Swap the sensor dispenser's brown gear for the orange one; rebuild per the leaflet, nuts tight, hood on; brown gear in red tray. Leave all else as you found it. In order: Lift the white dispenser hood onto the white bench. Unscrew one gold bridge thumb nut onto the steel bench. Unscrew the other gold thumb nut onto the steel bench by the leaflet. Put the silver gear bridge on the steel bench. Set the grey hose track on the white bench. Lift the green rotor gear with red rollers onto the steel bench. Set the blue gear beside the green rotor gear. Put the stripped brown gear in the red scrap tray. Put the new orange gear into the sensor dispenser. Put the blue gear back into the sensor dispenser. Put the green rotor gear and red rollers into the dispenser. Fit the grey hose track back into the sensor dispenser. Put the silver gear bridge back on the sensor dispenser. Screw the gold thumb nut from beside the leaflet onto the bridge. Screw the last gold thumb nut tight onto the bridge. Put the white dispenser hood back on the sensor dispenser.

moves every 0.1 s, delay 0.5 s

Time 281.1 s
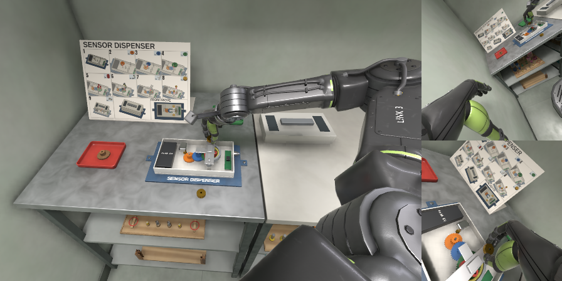C546 R502615366500600500465501594019t515530624i524563626m506564625r490543556l478542551e582546330 L379564215500600501508501400096t515512623i521394624m504394625r487393622l472396602e395574149 E464545

R501500500499552500500e463504506
R501500499499547500500e469495503
R501499499499538500500e475488501
R501499500499526500500t503509498e482489500
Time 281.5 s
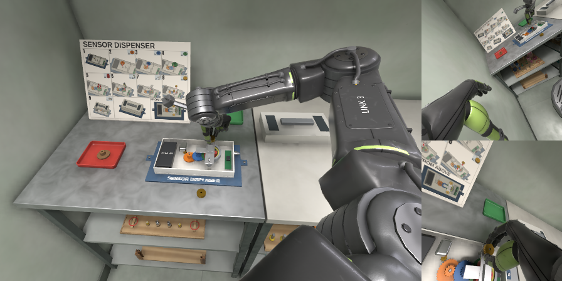C546 R502614367499600500539501592019t514529624i524562625m506564625r489543556l478542551e563545338 L379564215500600501508500400096t515512623i521394624m504394625r487393622l472396602e395574149 E464545

R501499500499512501500t503508498i499494498m501498499
hold
R501499499500500500500
hold
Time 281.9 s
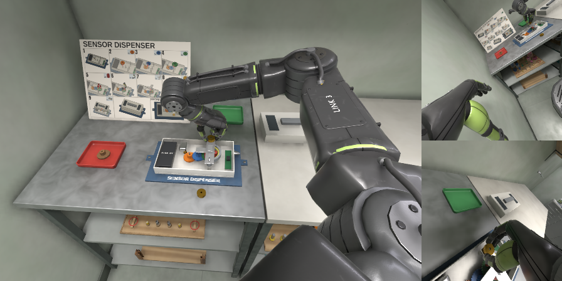C546 R502614366500600500595500532018t515530624i524563626m506564625r489543556l478542551e548545340 L379564215500600501508501400096t515512623i521394624m504394625r487393622l472396602e395574149 E464545

hold
R501499500500497500500t502505499i499496499m500498500
R501499500500491501500t500501500i500499500m500499500
R502499500500475501500t500498500i500502500m500502500
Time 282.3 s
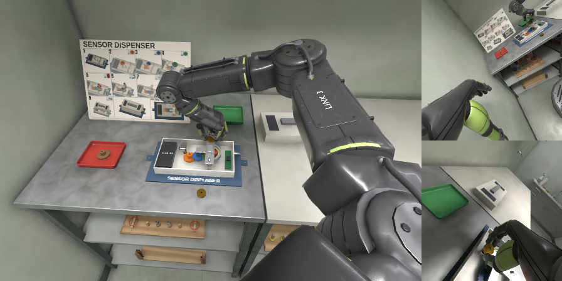C546 R502614366500600500600500508019t515530624i524563626m506564625r489543556l478542551e544543340 L379564215500600501508501400096t515512623i521394624m504394625r487393622l472396602e395574149 E464545

R502499500500459500500t500496500i500504500m500504500e520491498
R501499500501450500500t500496500i500504500m500505500
R501499500501449500500i500504500m500502500e534490494
R502500499501449500500t500499500r500498504l500500503
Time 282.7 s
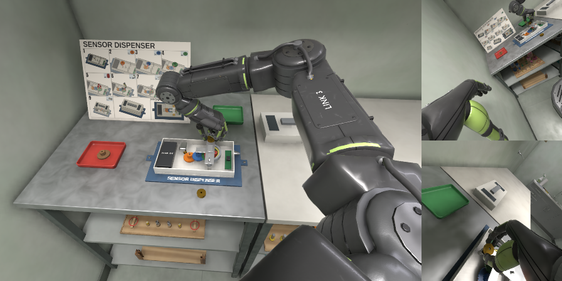C546 R502614366500600500599500510019t515529624i525563626m507564625r489543556l478542551e543543340 L379564215500600501508501400096t515512623i521394624m504394625r487393622l472396602e395574149 E464545

R502499499501450500500i499501500r500499503l501498505
R501499499500449500500r500498507l501497504
R501499500500449500500m500501500l501498503
R502499500501450500500l501499502
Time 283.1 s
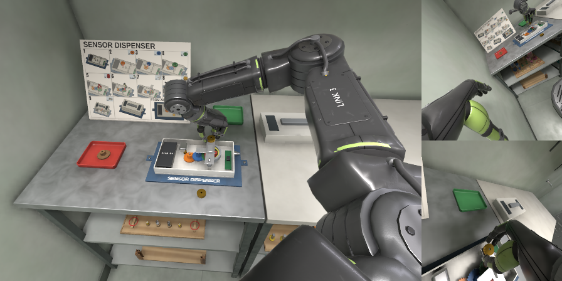C546 R502614367500600500580500560027t515526624i525567626m507568625r489543556l478542551e552540339 L379564215500600501508501400096t515512623i521394624m504394625r487393622l472396602e395574149 E464545

R502499500501451501500t499498500
R501499500501455501500r500500501l500500501
R501499501500461501500l500500501
R501499502500465500500r500500501l500500502
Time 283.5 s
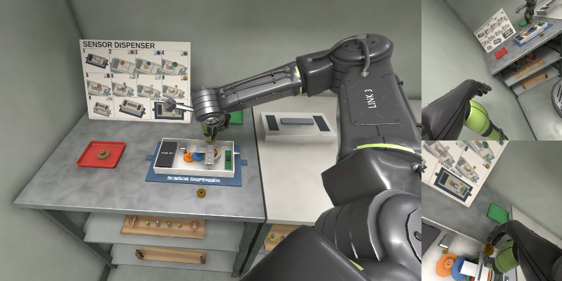C546 R502614367500600499516501599028t515526624i524569626m507568625r490541561l478540555e570539335 L379564215500600501508501400096t515512623i521394624m504394625r487393622l472396602e394574149 E464545

R501499502501467500500r500500501
R501499502501469501500
R501499502500470500500r500500501
R501500501500468500500e494506505
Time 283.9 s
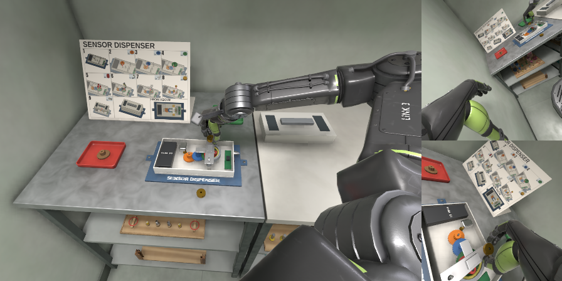C546 R502614366501600500452501588030t515525624i524569626m507569625r490540564l479539557e586543327 L379564215500600501508501400096t515512623i521394624m504394625r487393622l472396602e394574149 E464545

R500500501501466500500
R500500500501465500500
R499499500500460500500
R500500499500453500500
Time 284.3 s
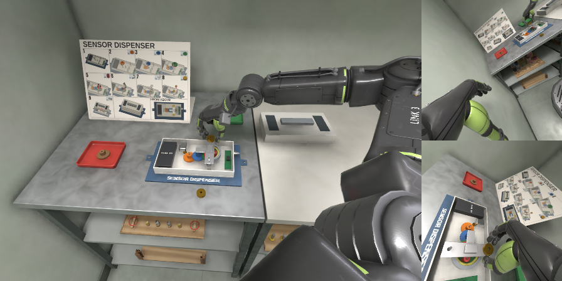C546 R502614366501600500412501547030t515524624i524569626m507569625r490540565l478539559e589544325 L379564215500600501508501400096t515512623i521394624m504394625r487393622l472396602e394574149 E464545

R499500499501449500500e460504520
R499500500501449500500
R500499500501449499500
R501500499501449499500e451500513
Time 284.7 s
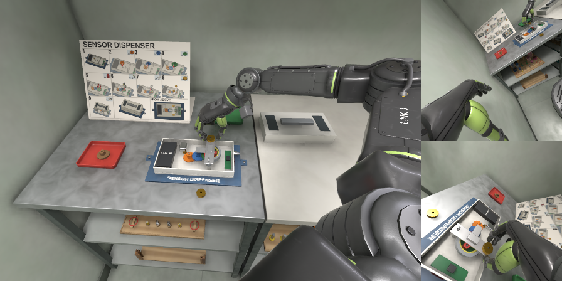C546 R502614367501600500400501499030t515524624i524569626m507569625r490540566l478539559e584546328 L379564215500600501508501400096t515512623i521394624m504394625r487393622l472396602e394574149 E464545

R501500499501448499500
R501500500501448498500
R501500500502449498500e462498503
R502500499502450498500
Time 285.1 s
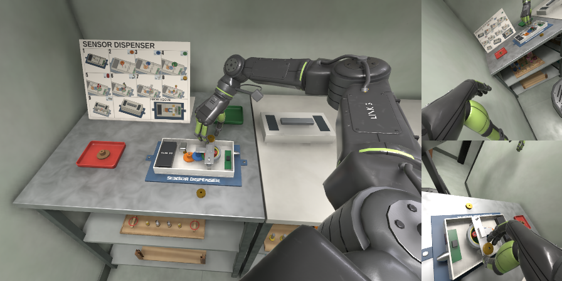C546 R502614367499600500427500432030t515524624i524569626m507569625r490540566l478539559e569548336 L379564215500600501508501400096t515512623i521394624m504394625r487393622l472396602e394574149 E464545

R502500499501458499500m500502501
R502500500501469499500m500503501e487495500
R502500501501483499500
R502500500501494499500
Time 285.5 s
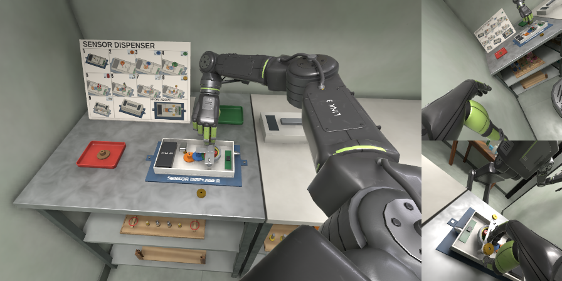C546 R502614366498600500486500401030t515524624i524569626m507569625r490540566l478539559e549549340 L379564215500600501508501400096t515512623i521394624m504394625r487393622l472396602e395574149 E464545

R502500500m500503501
hold
hold
hold
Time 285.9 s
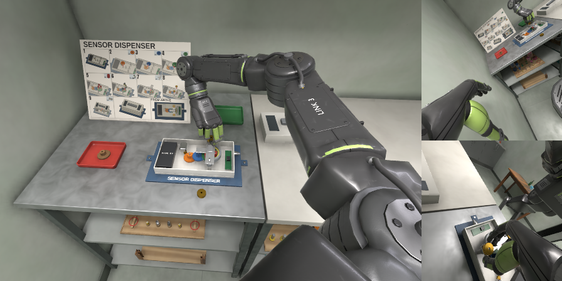C546 R502614366499600499554500416029t515524624i524569626m506567624r490540566l478539559e540548341 L379564215500600501508501400096t515512623i521394624m504394625r487393622l472396602e395574149 E464545

Rt500505500i500493499m500496500
Rm500495500
Rt500505500i500494500m500495500
Rt500504500i500501500m500495500
Rt501500500i500499500m500499500
Rt501504499i499497499m500498499r500500499
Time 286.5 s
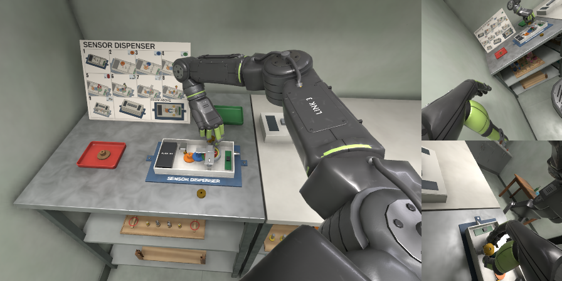C546 R503615367500600500558500419030t515524624i524569626m507570625r490540566l478539559e539548341 L379564215500600501508500400096t515512623i521394624m504394625r487393622l472396602e395574148 E464545

Rt501508498i499495499m500496498r500500497l501500497
hold
R501499500500510500500t500508498i499495499m499495498r500500497
R501499500500530500500r500500497l501501497
R501499500500546501500e520504500 Le500500499
R501499500500552501500r500500497l500501498
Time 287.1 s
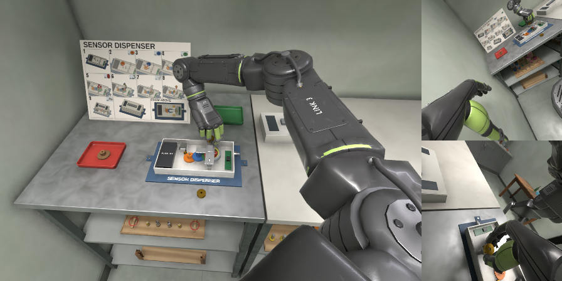C546 R503615367500600500558500419020t515529624i524564625m507565626r490540566l478539559e539548341 L379564215500600501508501400096t515512623i521394624m504394625r487393622l472396602e395574149 E464545

R500499500500551501500t503508498i499494498r500501497l500500498
R500499500499552501500t504509498m500494498l500500498e543500495
R500498501499552502500t504510498i499493498r500501498l500501498
R500498501500551502500r500501498e549495487 Le500500500
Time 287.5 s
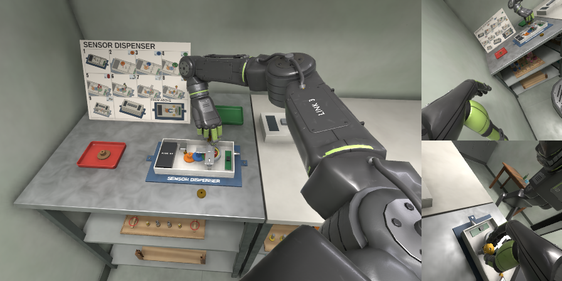C546 R503615367500600500532500405019t514530624i524563626m506564625r490540561l479539555e541549341 L379564215500600501508501400096t515512623i521394624m504394625r487393622l472396602e395574149 E464545

R500498501500551501500l500501499
R501498501500552501500t503510497m500493498r500501499l500501499
R500497501501550501500
R500497502501545501500
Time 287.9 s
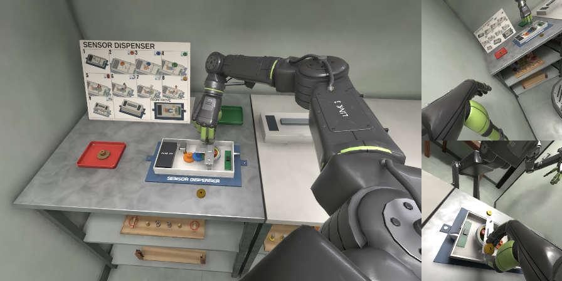C546 R503615366501600500456500410019t513530624i524563625m506565625r490541558l479540553e556550339 L379564215500600501508501400096t515512623i521394624m504394625r487393622l472396602e395574148 E464545

R501498502501541501500t505510497r500501499e525494484
R501498501500537501500
R501499501500534501500
R501500499500533501500
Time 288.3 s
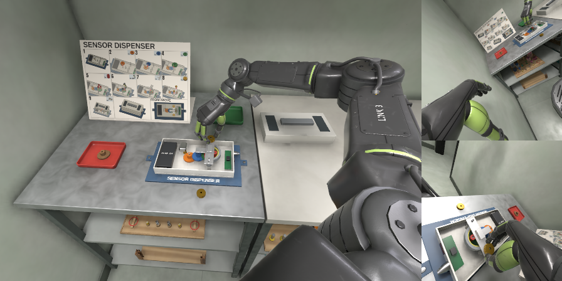C546 R503615366502600499406501466019t512531624i525563626m506565626r490542557l478542551e576548333 L379564215500600501508501400096t515512623i521394624m504394625r487393622l472396602e395574149 E464545

R500499498500533500500t508510497i498491497m500497498
R500500498500532500500e501505500
R500500500500533500500
R501501500499536500500
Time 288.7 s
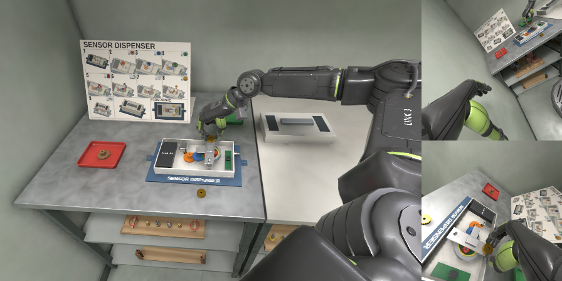C546 R503614367501600499403501525017t512531624i525564626m506562625r490543556l478542551e587546326 L379564215500600501508501400096t515512623i521394624m504394625r487393622l472396602e395574148 E464545

R500501499499541500500
R500502499499546500500t505505500i498494498m500498500e473497517
R501504499499549500500t500502500i499498500r500500502l501499502
R501505500499551499500t500502500r500499502e455497522
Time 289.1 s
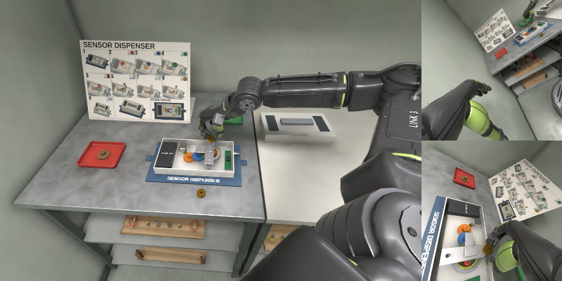C545 R502614367501600500426501567017t512531623i525563625m506563625r490543556l478542551e589547325 L379564215500600501508501400096t515512623i521394624m504394625r487393622l472396602e395574149 E464545

R501506500498552499500e453498520
R501506499498552499500t503504499i500499500m500497499e452500517
R502506499498553498500t504505499r499501499l500501499e453505514
R502506499497552499500e458507510
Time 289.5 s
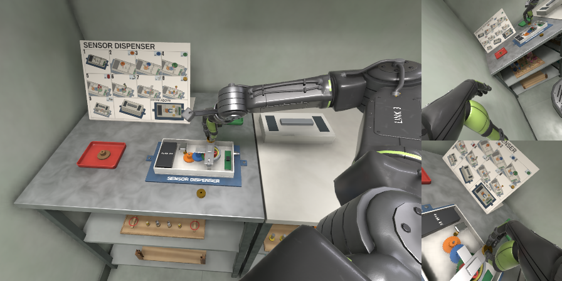C545 R502613367500600500471500596010t516535622i523558624m506562624r490543556l478542551e583547329 L379564215500600501508501400096t515512623i521394624m504394625r487393622l472396602e395574149 E464545

R502507498497552499500e460506507
R502507497497549499500t504501500i500502500m499498499e464494504
R501506497498539499500e470489502
R501506498498527500500t505502500m499497499l500499501e481490500
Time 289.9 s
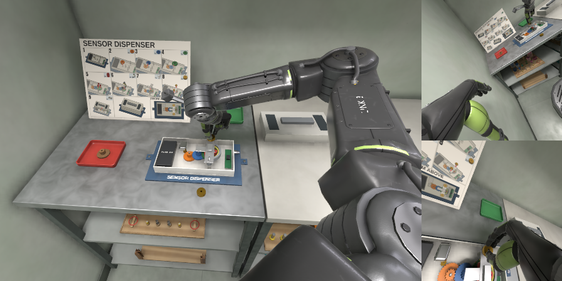C545 R502612367498600501546500589009t512536622i523557624m507562625r490542558l479541553e565545338 L379563215500600501508501400096t515512623i521394624m504394625r487393622l472396602e394573149 E464545

R501506498498514500500
Rt505504499i499500500m500496499l501500500
hold
hold
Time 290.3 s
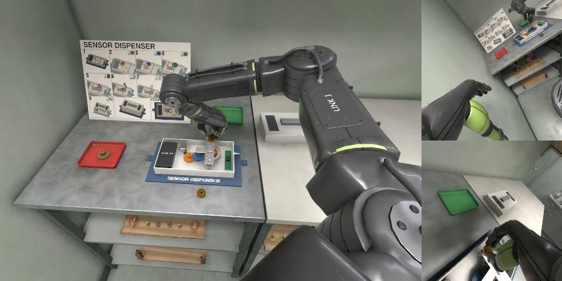C545 R502613367499600501597500526009t511536622i524557624m506563624r490543557l478542552e549545341 L379564215500600501508501400096t515512623i521394624m504394625r487393622l472396602e395574149 E464545

R501502498r500500499l500500499
R501499498t504499500i500503501m500499499r500499502l500499501
Rt503492502i500508502m500504501r500499503l501497503
R501498499t502488502i500511502m500507501r500498507l500499505
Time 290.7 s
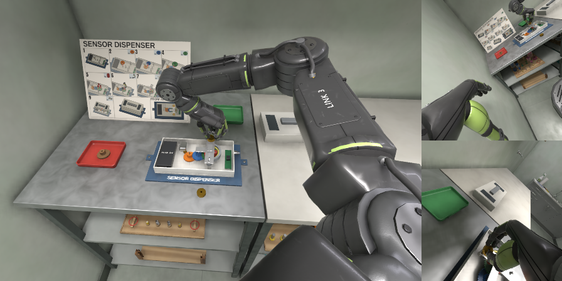C545 R502612367500600501600500508009t511536622i524558623m506563625r490543557l479541552e544542341 L379563215500600501508501400096t515512623i521394624m504394625r487393622l472396602e395573149 E464545

R501497499t500489502i500509501r500500504l500499504
R501496499r500500504e499491499
R501489499t500498500l501500502e499484498
R501483499500498500500r500500502
R500486493500487500500l501500502
